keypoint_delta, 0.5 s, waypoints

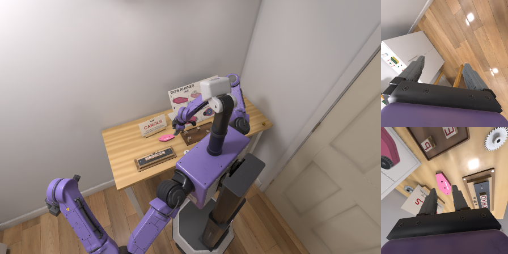R -65 1032 842, -31 94 14, 16 20 -97, 38. L -494 857 260, -40 91 -5, 86 36 -36, 94. Base. Camera 1142, 3 76 65, 100 -4 0

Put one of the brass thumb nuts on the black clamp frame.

R662503615547492542515504544 L500500500 B500500500
